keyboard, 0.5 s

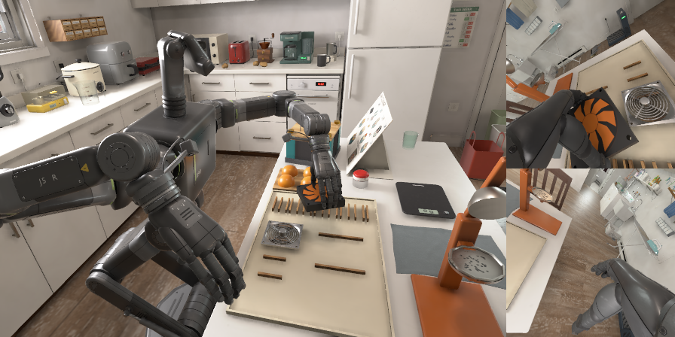R -94 385 370, 0 100 0, 85 0 -53, 96, tips 15 -12 123, 21 106 124, 4 106 125, -13 107 122, -28 104 102. L 181 556 840, 0 100 0, -12 0 99, 96, tips 15 18 120, 21 -113 120, 4 -112 124, -12 -112 120, -28 -103 103. Base. Camera 1452, -3 47 88, 100 6 0

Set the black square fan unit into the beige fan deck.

R> w1 L> d16 r23 w117 q13 thumb -1 1 0
